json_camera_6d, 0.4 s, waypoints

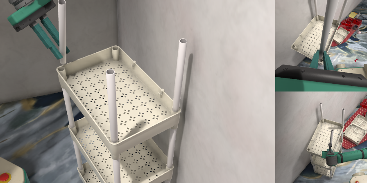R -227 -117 1067, 52 78 34, -62 63 -47, 17. Camera 1368, 0 -71 -70
{"arm": {"position": [-0.227, -0.117, 1.067], "rotation": [0.583, -0.036, -0.812, -0.620, 0.626, -0.473], "gripper": 0.017}}

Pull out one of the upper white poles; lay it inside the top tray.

{"arm": {"position": [-0.194, -0.099, 1.062], "rotation": [0.633, 0.381, -0.674, -0.733, 0.576, -0.362], "gripper": 0.000}}
